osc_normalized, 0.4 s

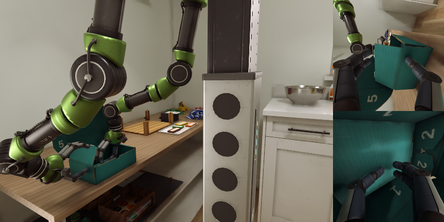R 439 -19 27, 6 59 -81, 8 80 59, 18, tips 0 -17 145, 12 18 146, -12 18 147. L 387 124 106, -9 -99 -9, 1 9 -100, 76, tips 0 47 146, 12 -46 147, -12 -47 147. Base. Camera -219 609 407, 46 -87 -18, -88 -47 -3

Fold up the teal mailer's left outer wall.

[0.000, 0.000, 0.000, 0.000, 0.000, 0.000, 0.28, 0.000, -0.007, 0.000, 0.000, 0.000, 0.000, 0.000, 0.000, 0.000, -0.001, -0.016, -0.049, 0.122, -0.012, 0.000, 0.32, 0.000, -0.048, -0.012, 0.000, 0.054, -0.008, 0.000, 0.061, -0.008, 0.000, 0.000, 0.000]
